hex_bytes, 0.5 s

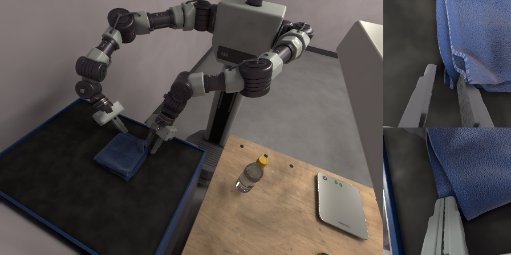R -225 605 459, 59 70 -40, -56 0 -83, 0. L -119 602 383, -43 79 -44, -76 -5 65, 30. Camera 613, 7 76 65, 100 -9 0

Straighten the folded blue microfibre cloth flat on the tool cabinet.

84C8027A8800800800FFF7F075155C7FE7FE80798F
